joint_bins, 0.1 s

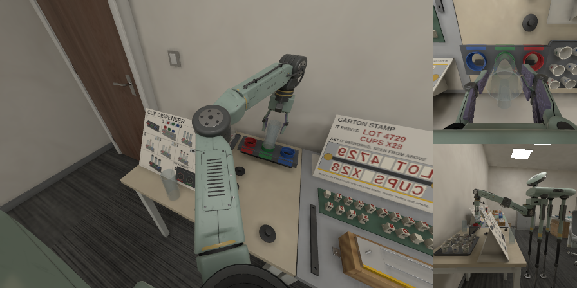R joints -39 108 81 64 -103 -105 -29, 833 47 221, 0 0 -100, 1 100 0, 64. Torso joints 609. Base. Head 26 39. Camera 233 38 570, 70 34 -63, 44 -90 0

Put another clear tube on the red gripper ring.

129 129 127 126 128 127 129 136 128 128 128 128 128 128
